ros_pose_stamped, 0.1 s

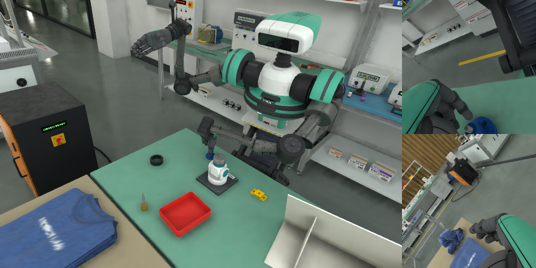R 442 -385 494, 82 55 -18, 52 -83 -19, 96, tips 15 -12 123, 21 106 124, 4 106 125, -13 107 122, -28 104 102. L 304 -153 31, 0 0 -100, 92 40 0, 19, tips 15 -23 125, 15 -71 125, 7 -43 74, -10 -40 66, -22 -39 59. Base. Camera 1130 367 763, -68 -48 -55, -60 80 5
right_pose: {position: {x: 0.4423, y: -0.3850, z: 0.4938}, orientation: {x: -0.755, y: -0.150, z: -0.589, w: 0.246}}
right_gripper: {position: 0.0960}
right_thumb: {thumb_x: 0.0149, thumb_y: -0.0120, thumb_z: 0.1231}
right_index: {index_x: 0.0211, index_y: 0.1056, index_z: 0.1242}
right_middle: {middle_x: 0.0039, middle_y: 0.1063, middle_z: 0.1253}
right_ring: {ring_x: -0.0125, ring_y: 0.1067, ring_z: 0.1216}
right_little: {little_x: -0.0281, little_y: 0.1044, little_z: 0.1022}
left_pose: {position: {x: 0.3035, y: -0.1529, z: 0.0315}, orientation: {x: -0.547, y: -0.837, z: -0.002, w: 0.002}}
left_gripper: {position: 0.0193}
left_thumb: {thumb_x: 0.0145, thumb_y: -0.0229, thumb_z: 0.1247}
left_index: {index_x: 0.0148, index_y: -0.0711, index_z: 0.1255}
left_middle: {middle_x: 0.0066, middle_y: -0.0434, middle_z: 0.0736}
left_ring: {ring_x: -0.0103, ring_y: -0.0404, ring_z: 0.0661}
left_little: {little_x: -0.0218, little_y: -0.0392, little_z: 0.0592}
base: {forward: 0.0000, left: 0.0000, turn_left: 0.000}

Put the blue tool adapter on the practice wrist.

right_pose: {position: {x: 0.4422, y: -0.3848, z: 0.4939}, orientation: {x: -0.754, y: -0.151, z: -0.590, w: 0.246}}
left_pose: {position: {x: 0.3036, y: -0.1532, z: 0.0319}, orientation: {x: -0.547, y: -0.837, z: -0.001, w: 0.001}}
left_gripper: {position: 0.0174}
left_thumb: {thumb_x: 0.0146, thumb_y: -0.0259, thumb_z: 0.1247}
left_index: {index_x: 0.0148, index_y: -0.0684, index_z: 0.1255}
left_middle: {middle_x: 0.0066, middle_y: -0.0435, middle_z: 0.0739}
left_ring: {ring_x: -0.0099, ring_y: -0.0401, ring_z: 0.0653}
left_little: {little_x: -0.0207, little_y: -0.0395, little_z: 0.0591}
base: {forward: 0.0002, left: -0.0002, turn_left: 0.000}
